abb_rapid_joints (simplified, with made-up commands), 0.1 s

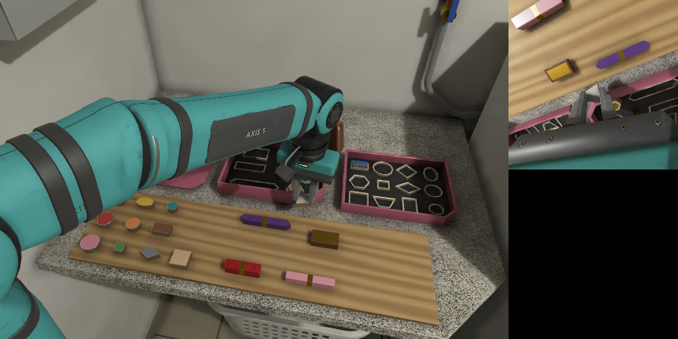R joints 35 -5 115 0 70 -19, 491 -300 77, 0 1 -100, 28 96 1, 23. Camera -86 -274 678, 73 10 -68, 11 -99 -2
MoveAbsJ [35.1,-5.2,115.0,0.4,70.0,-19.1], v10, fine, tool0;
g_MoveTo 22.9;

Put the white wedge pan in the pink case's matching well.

MoveAbsJ [37.9,-1.4,111.2,-0.1,70.2,-2.7], v300, fine, tool0;
g_MoveTo 15.3;
